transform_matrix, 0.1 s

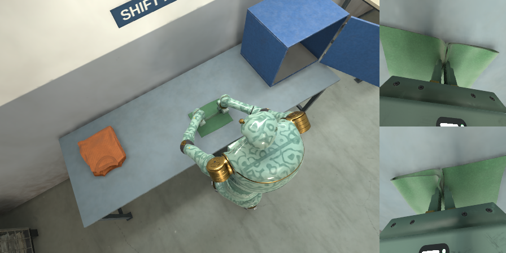R 509 -83 19, 16 7 -98, -99 3 -16, 9. L 513 108 17, 14 -7 -99, 99 -2 14, 8. Base. Camera -120 364 1547, 39 -10 -92, -48 -87 -11
right matrix: -0.022 -0.986 0.163 0.509 -0.997 0.034 0.068 -0.083 -0.072 -0.161 -0.984 0.019; gripper: 0.009
left matrix: 0.033 0.990 0.139 0.513 0.997 -0.023 -0.073 0.108 -0.069 0.141 -0.988 0.017; gripper: 0.008
base: 0.000 0.000 0.000

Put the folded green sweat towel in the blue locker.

right matrix: -0.023 -0.987 0.160 0.509 -0.997 0.033 0.063 -0.084 -0.068 -0.158 -0.985 0.020; gripper: 0.005
left matrix: 0.029 0.990 0.138 0.514 0.997 -0.019 -0.072 0.108 -0.068 0.140 -0.988 0.019; gripper: 0.005
